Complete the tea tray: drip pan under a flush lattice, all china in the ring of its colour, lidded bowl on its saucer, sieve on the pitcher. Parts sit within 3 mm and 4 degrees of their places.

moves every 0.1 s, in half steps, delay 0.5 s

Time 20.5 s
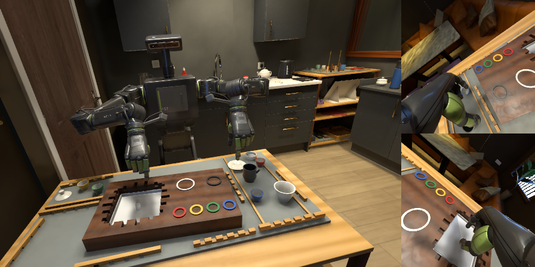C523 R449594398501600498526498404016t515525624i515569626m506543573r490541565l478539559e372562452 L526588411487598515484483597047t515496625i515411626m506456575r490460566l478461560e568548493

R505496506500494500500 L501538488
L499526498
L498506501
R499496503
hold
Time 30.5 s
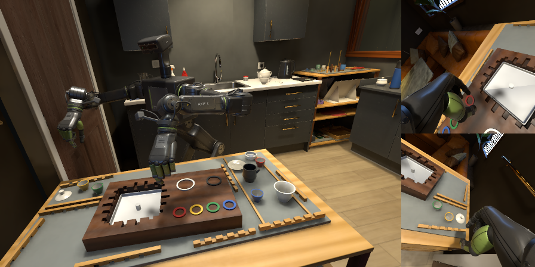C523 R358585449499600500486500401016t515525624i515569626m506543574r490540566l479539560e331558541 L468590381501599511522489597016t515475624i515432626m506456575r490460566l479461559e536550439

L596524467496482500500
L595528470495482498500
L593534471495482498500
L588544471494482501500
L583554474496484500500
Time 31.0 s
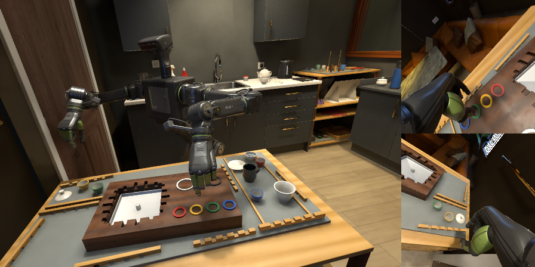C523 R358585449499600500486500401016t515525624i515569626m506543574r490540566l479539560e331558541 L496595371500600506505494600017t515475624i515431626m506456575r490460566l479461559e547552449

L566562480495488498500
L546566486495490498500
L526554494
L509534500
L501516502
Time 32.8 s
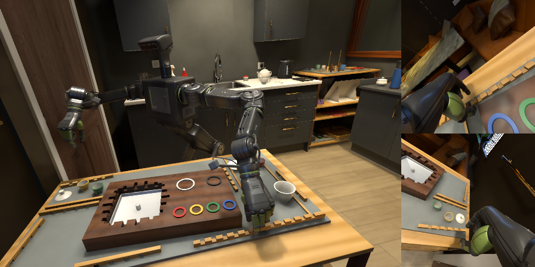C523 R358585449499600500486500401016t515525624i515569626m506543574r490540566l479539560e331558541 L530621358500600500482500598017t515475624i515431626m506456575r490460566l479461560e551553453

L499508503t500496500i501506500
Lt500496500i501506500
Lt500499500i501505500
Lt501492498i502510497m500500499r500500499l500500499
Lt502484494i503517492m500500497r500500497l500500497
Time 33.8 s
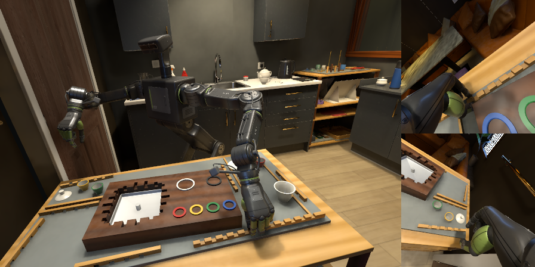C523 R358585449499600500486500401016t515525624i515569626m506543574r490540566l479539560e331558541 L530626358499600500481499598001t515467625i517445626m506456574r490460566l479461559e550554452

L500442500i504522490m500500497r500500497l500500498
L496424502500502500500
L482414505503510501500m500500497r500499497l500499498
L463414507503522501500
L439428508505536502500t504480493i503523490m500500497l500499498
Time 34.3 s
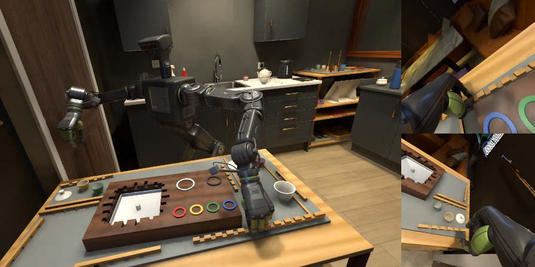C523 R358585449499600500486500401016t515525624i515569626m506543574r490540566l479539560e331558541 L530624359499600500481499598000t514465624i516444626m507456569r490460561l479460555e551554452

L420446511508548503500
L409464510510556502500t505480493m500499498r499499499l500499499
L403478513510558502500
L402488514509560500500
L402496514511560499500t505478492i504521491r500498499
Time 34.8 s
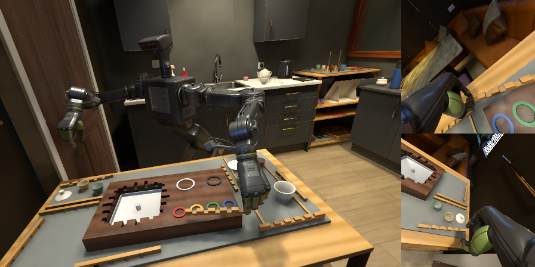C523 R358585449499600500486500401016t515525624i515569626m506543574r490540566l479539560e331558541 L525604359499600502493498600000t514465624i517444626m507456565r490459557l479460552e552552454

L402502514510560497500
L400506515510560497500e437500451
L400512515509560495500
L402512514506558495500
L403520516506558495500
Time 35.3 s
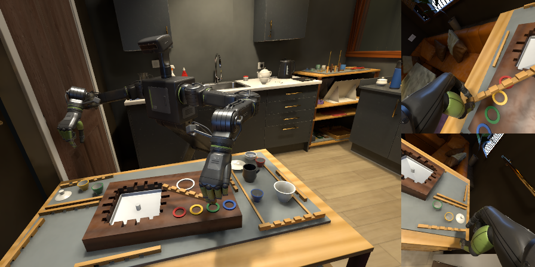C523 R358585449499600500486500401016t515525624i515569626m506543574r490540566l479539560e331558541 L499597362502599511545489588001t514466624i516445626m507455563r490458556l478458551e545553446

L405522516506558495500
L416526516505552493500
L430528513504542494500
L453524508501528497500
L476518505499516498500
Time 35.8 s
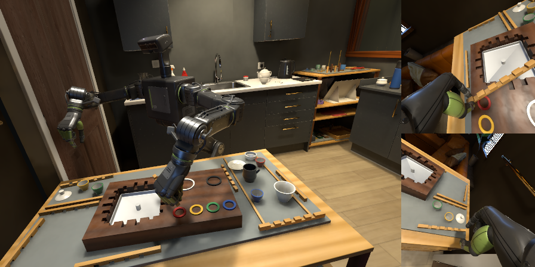C523 R358585449499600500486500401016t515525624i515569626m506543574r490540566l479539560e331558541 L472600365514598515585481549001t516465624i516444626m507455563r490457556l478458551e527554433

L491510505
L497502504500502500500
hold
hold
L497496504498500510500t502479492i504522490
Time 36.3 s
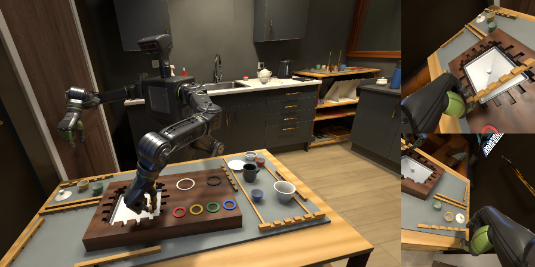C523 R358585449499600500486500401016t515525624i515569626m506543574r490540566l479539560e331558541 L453608367524597511596475512001t516465624i516444626m507455563r490457556l478458551e505557426

L493500504496500520500
L489504505497500529500e533510508
L487506505497500535500e530516507
L490508503496500527500
L496510504498500514500
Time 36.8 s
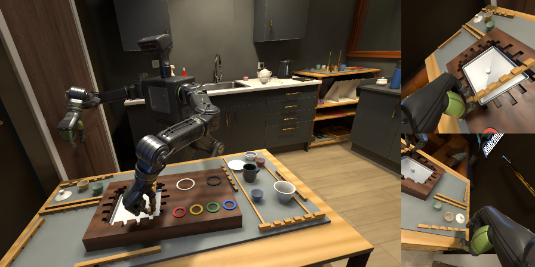C523 R358585449499600500486500401016t515525624i515569626m506543574r490540566l479539560e331558541 L452609367523597510597476510001t516465624i516444626m507455563r490457556l478458551e503558426

L497506504
L499500503
hold
Lt504479492
hold
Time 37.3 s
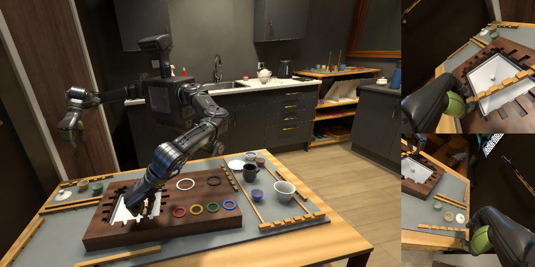C523 R358585449499600500486500401016t515525624i515569626m506543574r490540566l479539560e331558541 L449611368499600507599500510000t515465624i517445626m507455563r490457556l478458551e511562428

hold
Lt502489497i501512496
Lt499500500i500501500
Lt500502500i500498500
Lt500504500i500496500
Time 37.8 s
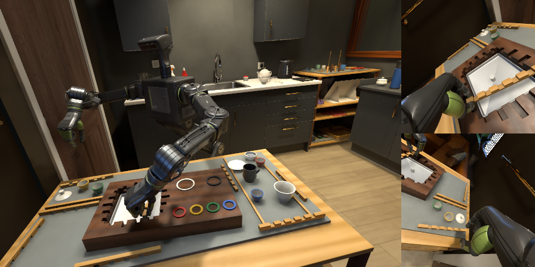C523 R358585449499600500486500401016t515525624i515569626m506543574r490540566l479539560e331558541 L449612368498600507599501510000t515465624i517445626m507455563r490457556l478458551e512563428

Lt500510500i499488499m500500502r500501502l500501501
Lt500511500i498487499m500503504r500504503l501503503
L499496503498500501500t500506500i498491499m500500505r500501505l501502505
Lt500501500i499497500m500500506r500501504
Lm500500506r500499505l500500502
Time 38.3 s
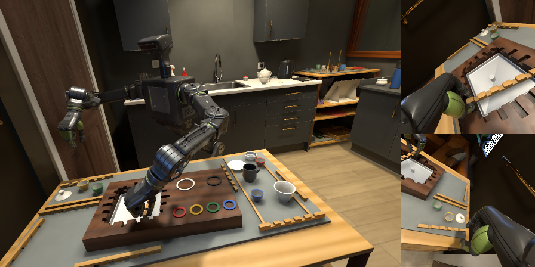C523 R358585449499600500486500401016t515525624i515569626m506543574r490540566l479539560e331558541 L449612368498600507599501510004t515468624i517442626m507455563r490457556l478458551e512563428

Lm500500502l500500502
Lm500500502r500500503
Lm500500502r500500502l500500502
hold
Lm500500502r500501501l501500502
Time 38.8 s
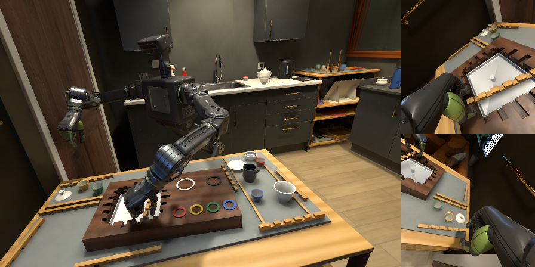C523 R358585449499600500486500401016t515525624i515569626m506543574r490540566l479539560e331558541 L448612367497600506599502510018t515477624i515430625m507456569r490459561l479461556e512563428

L500496509r500501501
L498496519497500499500
L497496533
L496496549495498498500
L496494558493498499500
L495494561493498499500
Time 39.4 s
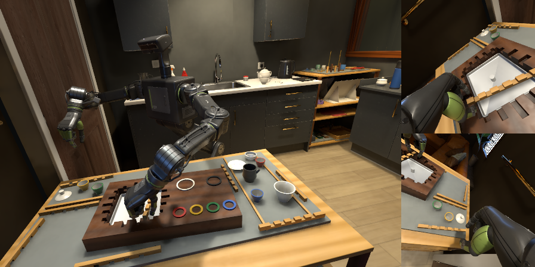C523 R358585449499600500486500401016t515525624i515569626m506543574r490540566l479539560e331558541 L449612368497600507599502510018t515476624i515430626m507457573r490459565l479461559e512563428

L495496552496498500500
L496496536496500500500
L497496521
L498498510500500500500
hold
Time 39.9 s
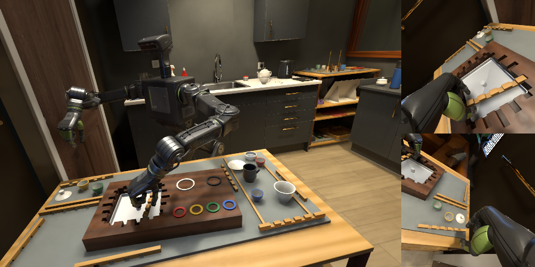C523 R358585449499600500486500401016t515525624i515569626m506543574r490540566l479539560e331558541 L448612377499600503599501511018t515476624i515430626m507457574r490460566l479461559e522562432

hold
hold
L503498505t500495500i500506500
L505500506
L504502504t500495500i500506500
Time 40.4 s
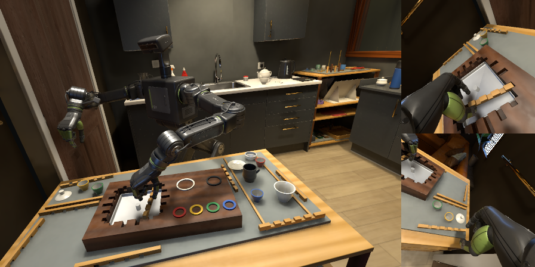C523 R358585449499600500486500401016t515525624i515569626m506543574r490540566l479539560e331558541 L447612385499600500599501512018t515476624i515430626m507457574r490460566l479461559e528561435

L501502502t500495500i500507500
L499500503t500496500i500506500
Lt500496500i501507500
Lt500495500i501507500
Lt500495500i501507500
Lt500499500i500504499
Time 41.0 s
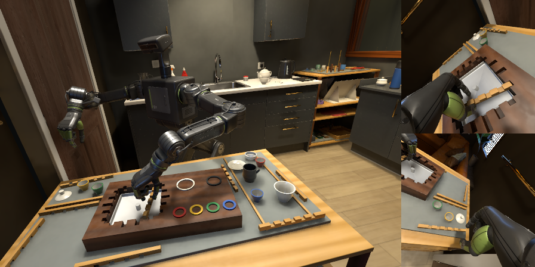C523 R358585449499600500486500401016t515525624i515569626m506543574r490540566l479539560e331558541 L448612386499600500599501512010t515472624i515436626m507457574r490460566l479461559e529561435

Lt501495498i501507497m500500499r500500499l500500499
Lt501492497i501507497m500500497r500500497l500500497
Lt501490497i501504498
Li501502498m500500497r500500497l501500497
L501500502i500501499m500500497r500500497l501499498
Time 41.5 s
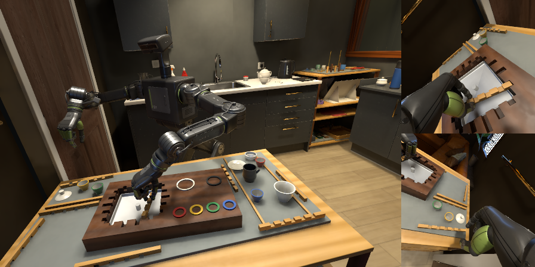C523 R358585449499600500486500401016t515525624i515569626m506543574r490540566l479539560e331558541 L448613386499600500599501512001t515466625i516444627m507457574r490460566l479461559e529561435

L501492502501500497500t501491498i501505498m500500497l501499498
L501484502503500492500m500500497r500500497l500500498
L504482500504500478500t501491498m500500497l500500498
L508486498506500468500m500500497r500499498l500499498
L506492499505500470500t500490498m500499498l500499499
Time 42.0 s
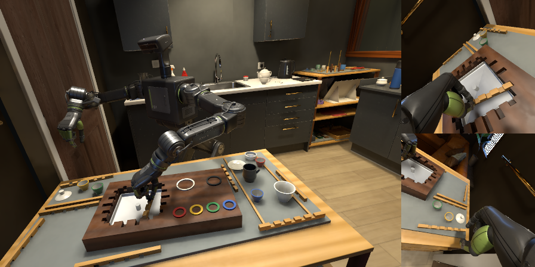C523 R358585449499600500486500401016t515525624i515569626m506543574r490540566l479539560e331558541 L448612386499600500599501512000t515464624i517452624m507457571r490460563l479461556e529561435

L504498500504500478500l500499499
L503500501503500487500i500503499r499499499
Lt501492498i500501500m500500501r499499500l500500501
Li500501500m500501503r500500502l500501503
L500496504t501496499i500501500m500501505r500500504l500501504
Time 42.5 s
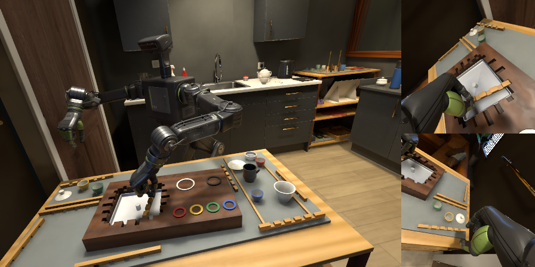C523 R358585449499600500486500401016t515525624i515569626m506543574r490540566l479539560e331558541 L449610385514599503598486512000t515463624i518453624m507456566r490460559l479460553e524559432

Lt501495499i501503499
L499496503m500500502r500500501l501500501
L499492503496502504500t501500499i500498500m500500501r500500501l501500501
L497486504492504511500t500510500i498488501m500500503r500500502l500500502
L496488506488508522500t500516500i498482500m499500504
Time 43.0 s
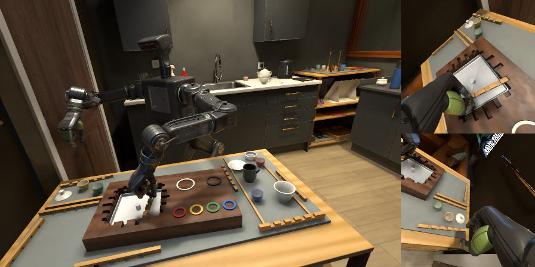C523 R358585449499600500486500401016t515525624i515569626m506543574r490540566l479539560e331558541 L451610385524597506596475511000t515461625i517450625m507456566r490459559l478459553e520559430

L496494509484512530500i498484500r500500502l500500502
L497500508486512525500m500500502r500500502
L498502505491508518500
L497502504495504512500r500501501l500501501
Lr500501501
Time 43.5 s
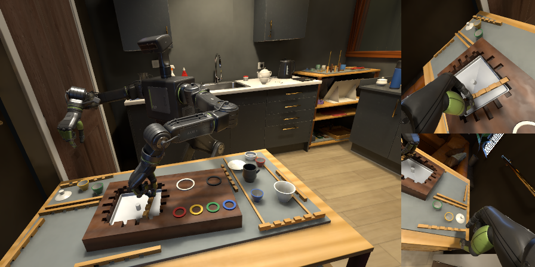C523 R358585449499600500486500401016t515525624i515569626m506543574r490540566l479539560e331558541 L450608385521598502597479510000t515462624i517446626m507457571r490459563l479460557e522559431

L499498503500500500500
Ll501500500
L501498502t500495500i500506500
L502510504
L502522504t500495500i500506500
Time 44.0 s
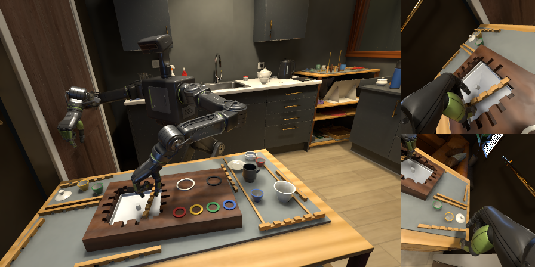C523 R358585449499600500486500401016t515525624i515569626m506543574r490540566l479539560e331558541 L449609386500600491600500503018t515476624i515430626m506457574r490459565l478460559e530560436

L501524502t500495500i500506500e496500497
L499518503t500496500i501506500
L499506503t500496500i501506500
Lt500495500i501506500
L501498502t500495500i501506500
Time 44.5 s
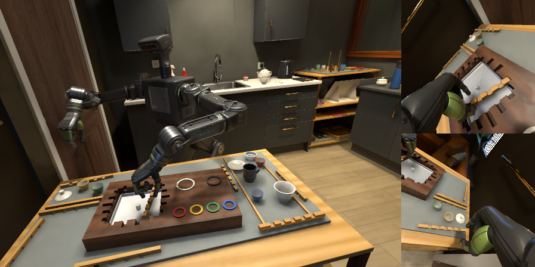C523 R358585449499600500486500401016t515525624i515569626m506543574r490540566l479539560e331558541 L449610386500600491600500503012t515473624i515434626m507457574r490460566l479461559e530560436

Lt500498500i500504499
Lt500495498i501508497m500500498r500500499l500500499
Lt500493497i501509496m500500497r500500497l500500497
Lt501490497i502510497m500500497
Lm500500497r500500497l501500497
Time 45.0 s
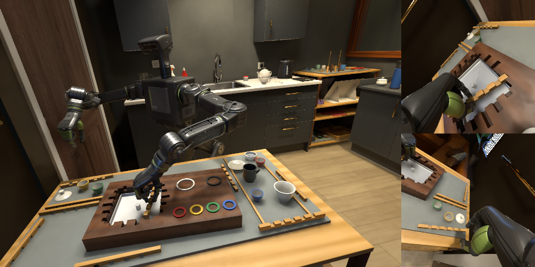C523 R358585449499600500486500401016t515525624i515569626m506543574r490540566l479539560e331558541 L449614386500600491600500503003t515467625i516442626m507457574r490460566l479461559e530561436

Lm500500497r500500497l501499498
Lt500491498m500500497l501499498
L499492503i501510497m500500497r500500497l500500498
L499486503
L499482503m500500497r500499498l500499498
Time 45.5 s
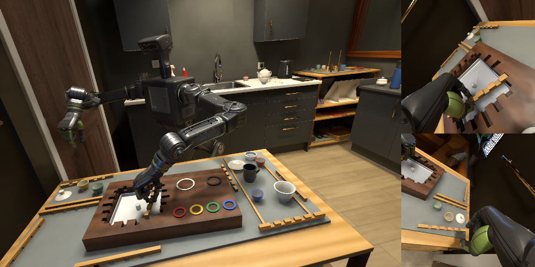C523 R358585449499600500486500401016t515525624i515569626m506543574r490540566l479539560e331558541 L449615385500600491600500503001t515467624i516444626m507457572r490460564l479461557e530561436

L499480503
L499478503
L501478502503500496500m500499499r499499499
L503484501505496488500
L502492499508492480500
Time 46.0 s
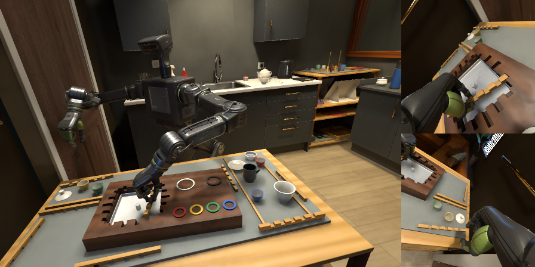C523 R358585449499600500486500401016t515525624i515569626m506543574r490540566l479539560e331558541 L449613385500600491600500503001t515466625i516444626m507457567r490460560l479460554e530560436

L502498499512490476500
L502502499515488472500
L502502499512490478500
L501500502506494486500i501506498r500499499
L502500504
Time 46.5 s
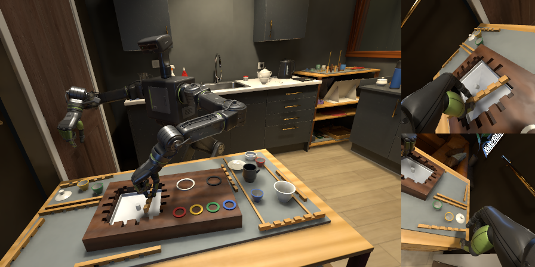C523 R358585449499600500486500401016t515525624i515569626m506543574r490540566l479539560e331558541 L449609385504600493600496505001t515466625i516444626m507456565r490459558l479459553e529559435

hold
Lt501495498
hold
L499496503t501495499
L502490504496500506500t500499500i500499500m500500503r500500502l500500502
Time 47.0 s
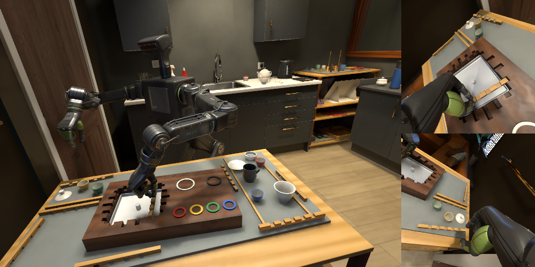C523 R358585449499600500486500401016t515525624i515569626m506543574r490540566l479539560e331558541 L450610385524597505596475512000t515461624i517450625m507456564r490458558l479459552e520558430

L502486504492500515500t500505501i499491501m500501507r500501504l500501503
L505490506486502525500t500508501i498488501m500502508r500502507l501502506
L507498505484502530500i498489500m500500506l501502505
L506500504485502528500t500504500i499494500m500500502r500501504l500501504
L504502504489502519500m500499502r500500502
hold
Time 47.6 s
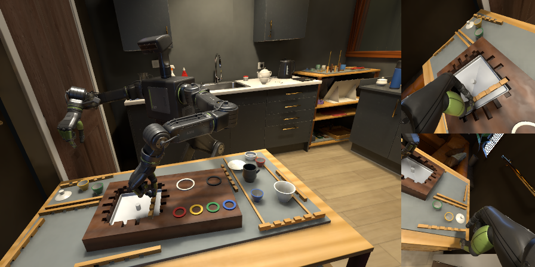C523 R358585449499600500486500401016t515525624i515569626m506543574r490540566l479539560e331558541 L451609385522598504597478512000t515462624i517449625m507456566r490458559l478459553e521558431

hold
hold
hold
hold
hold
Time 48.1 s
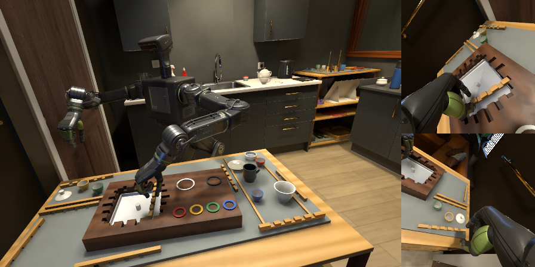C523 R358585449499600500486500401016t515525624i515569626m506543574r490540566l479539560e331558541 L451609385500600491599501512007t515469624i515438625m507456574r490460566l478461560e533559437

L501498502
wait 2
L499510503498500501500t500501500
L500520504
L500522504
L499518503
L499510503
hold
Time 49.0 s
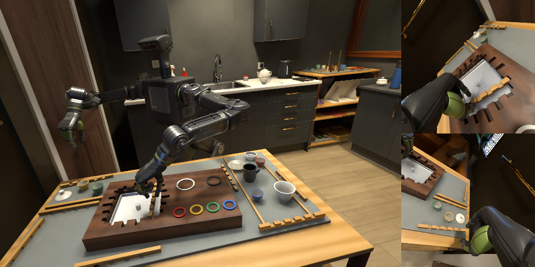C523 R358585449499600500486500401016t515525624i515569626m506543574r490540566l479539560e331558541 L451609385500600492599501512007t515469624i515437625m507456575r490460566l478461560e533559437

hold
hold
hold
L500496500501500502500t500495500i501505500
hold
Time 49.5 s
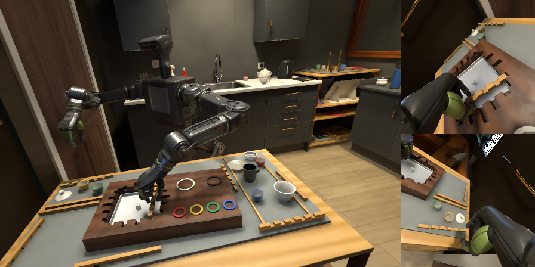C523 R358585449499600500486500401016t515525624i515569626m506543574r490540566l479539560e331558541 L451615385500600491599501512008t515470624i515437625m507456575r490460566l478461560e533561438

Li501505500
Lt500496500i500505500
Lt500497499i500504499m500500499
L499496503t501493498i501507497m500500497r500500497l501499498
hold
Lt500491498i501508498m500500497r500500497l501499497
L499492503t500492498i501508498m500500497r500500497
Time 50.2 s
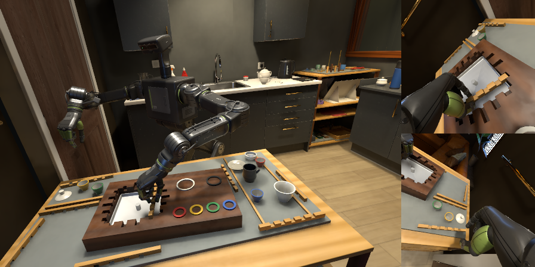C523 R358585449499600500486500401016t515525624i515569626m506543574r490540566l479539560e331558541 L451615385499600491599502512002t515466624i516441626m507456575r490460566l478461560e533561438

L499484503m500500497l500500498
L499480503m500500497r500500497l500500498
L502480504
L502482504m500500497r500499497l500499498
L499480503
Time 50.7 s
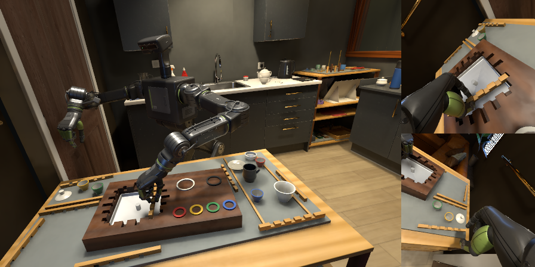C523 R358585449499600500486500401016t515525624i515569626m506543574r490540566l479539560e331558541 L451614385499600491599502512001t515465624i516442625m507456572r490460563l479460558e533561437

L499478503m500500497l500499498
L499480503501498497500
L498488501505498488500r500499499
L493496499511500481500
L491504500514500475500
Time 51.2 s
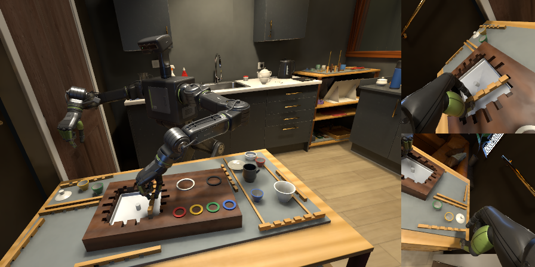C523 R358585449499600500486500401016t515525624i515569626m506543574r490540566l479539560e331558541 L451610385499600491599502512001t515465624i516442626m507456567r490459559l479460554e534560438

L493510499515498472500
L496508500512498478500
L497504504508500485500
L500500504
hold
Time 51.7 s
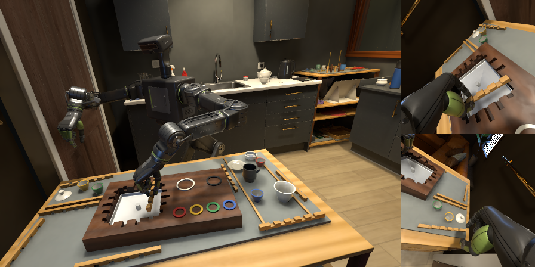C523 R358585449499600500486500401016t515525624i515569626m506543574r490540566l479539560e331558541 L451607385507600496599494512001t515465624i516442626m507456565r490458557l478459552e529559435

hold
hold
hold
L498502501499498498500
L496508502497496499500e500494500
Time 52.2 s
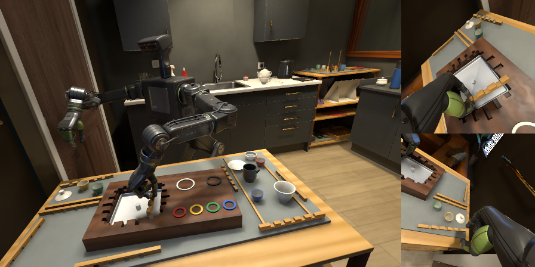C523 R358585449499600500486500401016t515525624i515569626m506543574r490540566l479539560e331558541 L450610385524597506596476511001t515465624i516442626m507456565r490458557l478459552e520560431

L497510504497496499500e500496500
L499506503497498499500
L499506503
L500506504501500502500
L499504507504500500500
L496502506
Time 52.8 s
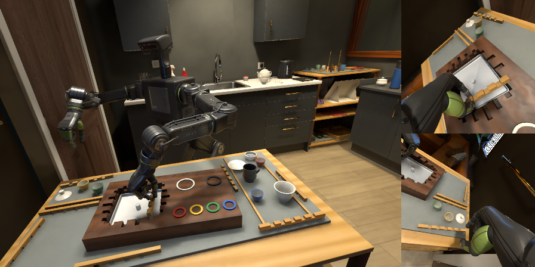C523 R358585449499600500486500401016t515525624i515569626m506543574r490540566l479539560e331558541 L450611385524597505596475513001t515465624i516442626m507456565r490458557l478459552e520559430

L493500504
L498500501498500510500
L504502503497500524500
L510504502496500531500
L511506504497500533500
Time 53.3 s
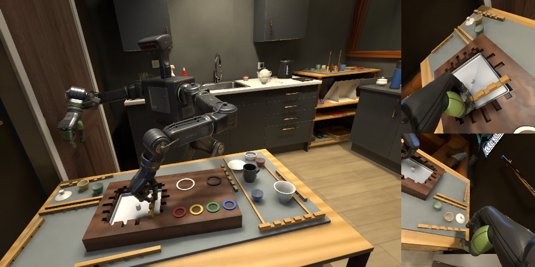C523 R358585449499600500486500401016t515525624i515569626m506543574r490540566l479539560e331558541 L450613385524597506596475514001t515465624i516442626m507456565r490458557l478459552e520560431

L508508503497500526500
L505506502
L502504504
L499502503
L499500503500500500500
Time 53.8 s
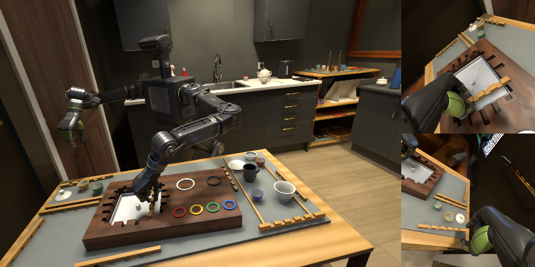C523 R358585449499600500486500401016t515525624i515569626m506543574r490540566l479539560e331558541 L450614385510599505598489514001t515466625i516444625m507456564r490458557l478459552e526561433

hold
hold
R495498516500502500500 L501496502t501495499i501504499
R488498530500506500500 L501494502t500499500i500501500
R481498550500510500500 Lt500502500i500498500
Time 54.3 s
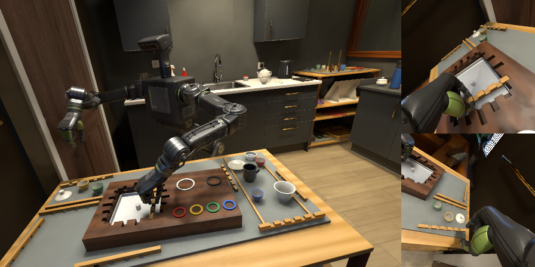C523 R358585449499600500486500401016t515525624i515569626m506543574r490540566l479539560e331558541 L451617385499600503599501514001t515466625i516443626m507456564r490458557l478459552e530562436

R475498566500512500500 L500494504t500504500i499496500
R468498579499514498500 L500482504t500504500
R465498587499516498500 L496468506500498500500t500502500
R465496591500516500500 L478460518500486500500i500498500m500500502r500500502l500500502
R465496591502516499500 L458458532498472501500t500499500r500503504l500500503
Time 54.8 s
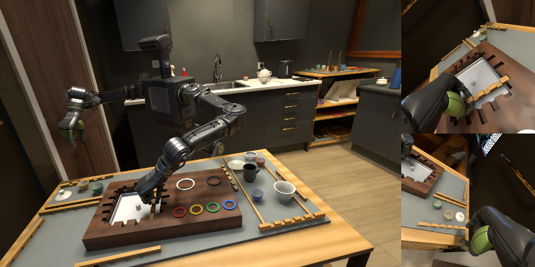C523 R357585451499600500485500401016t515525624i515569626m506543574r490540566l479539560e330558543 L451617385498600504599501514002t515466625i516443626m507456564r490458557l478459552e530562436

R465496590502516499500 L438466547499460498500m499501507r500502506l501502505
R466498589500516500500 L422474559499452498500m499500505
R468498579500516500500 L416482565500448500500m500499504r500499503l500500502
R472500568502514499500 L415486563498444501500m500500502r500500502l500500502e446498473
R482498549502510499500 L414490561498444501500m500500503r500500502e423500467
